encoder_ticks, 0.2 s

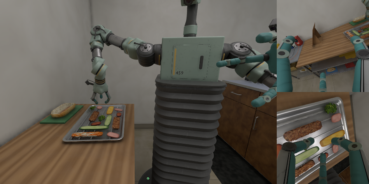R joints 41 123 -92 144 -137 84 39, 6 -518 119, -40 -21 -89, -79 57 22, 50, tips 0 -33 147, 28 16 147, -28 17 147. L joints 43 37 -14 131 -109 82 -114, 421 71 367, 24 -93 -27, -95 -28 12, 142, tips 0 82 147, 71 -41 147, -71 -41 147. Torso joints 385. Base. Camera 785 -116 389, -95 -19 -24, -19 98 1
2515,3445,1000,3684,487,3004,2493,50,0,-33,147,28,16,147,-28,17,147,2532,2474,1889,3537,803,2981,751,142,0,82,147,71,-41,147,-71,-41,147,385,0,0,2048

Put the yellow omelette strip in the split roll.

2545,3473,880,3680,459,2933,2553,50,0,-33,147,29,17,147,-28,17,147,2532,2474,1890,3538,803,2981,752,142,0,82,147,71,-41,147,-71,-41,147,385,0,0,2048
